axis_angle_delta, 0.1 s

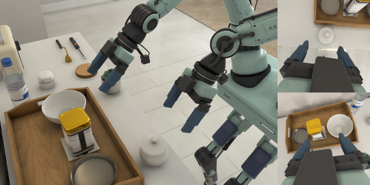R 556 -177 206, 71 -1 -71, -1 -100 0, 94. L 415 43 176, 47 -5 -88, -12 -99 -1, 94. Camera 740 427 655, -37 -68 -63, -88 47 0

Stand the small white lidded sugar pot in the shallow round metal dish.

right position: -2.8 -2.3 0.4; rotation: 0.01 -0.02 -1.00 3.2
left position: 1.5 -0.9 -4.2; rotation: -0.18 -0.94 -0.28 9.6
